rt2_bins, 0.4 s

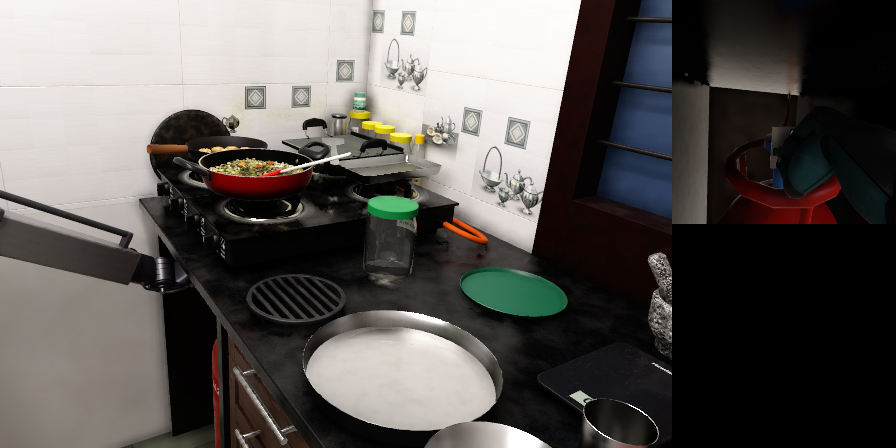R 844 368 661, 67 43 -60, 74 -40 54, 0, tips 22 45 80, 17 53 120, 6 36 87, -9 31 78, -19 32 71. Base. Camera 596 -945 1319, 34 87 -35, 94 -34 5

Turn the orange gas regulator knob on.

0 126 127 131 128 128 128 255 128 128 128 129 125 126 128 128 128 128 128 128 128 128 128 128 128 128
